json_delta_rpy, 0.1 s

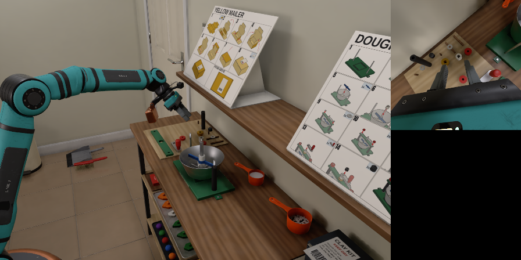R 871 384 128, 58 -30 -76, -41 -91 4, 40. Base. Camera 557 -900 722, 23 86 -45, 96 -27 -2

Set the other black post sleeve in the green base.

{"arm": {"position": {"x": 11.6, "y": 19.0, "z": -0.6}, "rotation": {"roll": 0.8, "pitch": 0.8, "yaw": 0.0}}}
